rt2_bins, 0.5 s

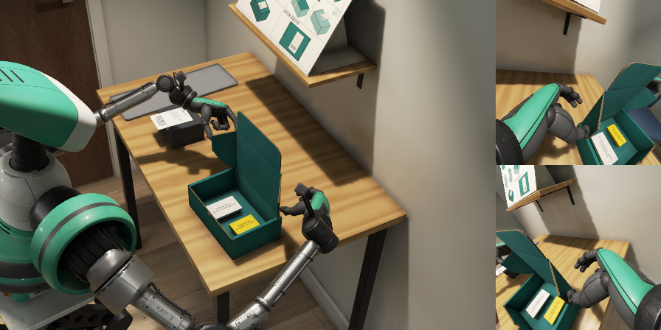R 567 -257 167, -4 82 -57, 100 5 1, 48, tips 15 16 124, 24 78 126, 6 79 125, -9 40 65, -21 39 59. L 603 50 167, -22 -79 -58, -96 28 -1, 48, tips 15 -15 124, 24 -79 126, 6 -78 125, -10 -40 66, -22 -39 59. Base. Camera -249 -992 1255, 50 56 -66, 75 -66 2

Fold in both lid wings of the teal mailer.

0 124 163 128 127 121 121 140 129 130 128 128 126 128 128 127 128 128 128 128 128 128 128 123 95 129 127 122 121 144 128 124 128 128 130 128 128 130 128 128 128 128 128 128 128 128 128 128
